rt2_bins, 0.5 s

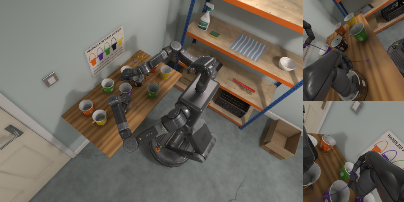R 526 147 1065, 22 12 -97, 83 50 26, 0, tips 18 36 106, 19 54 108, 6 45 62, -10 43 56, -22 42 51. L 413 254 964, -5 -1 -100, -17 99 0, 12, tips 17 -28 106, 17 -66 108, 7 -43 74, -10 -40 66, -21 -39 60. Base. Camera -79 730 2143, 26 -45 -85, -80 -60 7

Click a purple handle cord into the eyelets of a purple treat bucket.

0 167 122 91 124 136 162 254 128 128 128 128 128 128 128 128 128 128 128 128 128 128 128 128 125 127 128 128 128 224 128 128 128 128 128 128 128 128 128 128 128 128 128 128 128 128 128 128
